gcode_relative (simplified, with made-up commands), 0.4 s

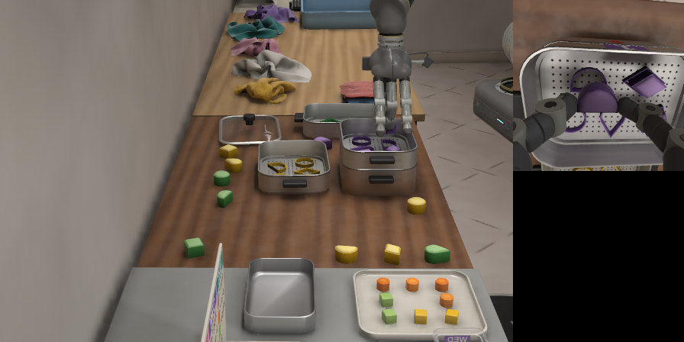R 372 -78 140, 2 9 -100, 19 98 9, 40, tips 0 -33 176, 30 114 166, 0 30 178, -30 105 171. Base. Camera 972 1703 788, -14 -91 -39, -99 16 -2

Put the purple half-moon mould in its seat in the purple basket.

G91 G1 X-0.6 Y-5.4 Z-17.0 A0.1 B0.1 C-0.4 S25.0
